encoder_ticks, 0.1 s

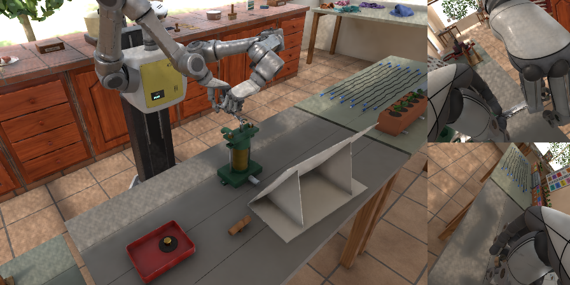R joints 153 35 -134 132 120 7 5, 476 52 203, 18 -2 -98, 13 99 0, 18, tips 16 33 134, 26 68 135, 7 68 135, -11 43 71. L joints 92 56 -68 101 138 -64 -35, 551 41 216, -21 -12 -97, 13 98 -15, 0, tips 18 -40 123, 19 -63 124, 7 -49 68, -11 -47 61. Torso joints 594. Base. Camera 1269 -652 765, -63 53 -57, 65 76 -3
3787,2445,524,3553,3412,2122,2109,18,16,33,134,26,68,135,7,68,135,-11,43,71,3091,2689,1274,3203,3619,1323,1650,0,18,-40,123,19,-63,124,7,-49,68,-11,-47,61,594,0,0,2048

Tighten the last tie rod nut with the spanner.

3700,2560,589,3569,3327,2020,2084,18,16,33,134,26,68,135,7,68,135,-11,43,71,3118,2705,1232,3251,3584,1422,1738,0,18,-48,120,21,-55,120,7,-49,68,-11,-46,61,595,0,0,2048
